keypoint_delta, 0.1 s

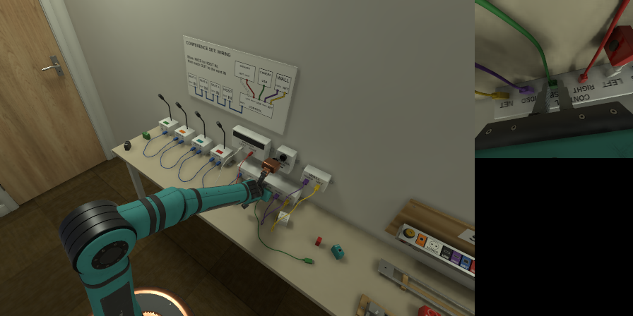R 181 843 739, 44 66 61, -80 -1 59, 16. Base. Camera 880, 3 65 76, 100 -5 0

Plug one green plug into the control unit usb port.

R499501500489499511515500492 B500500500
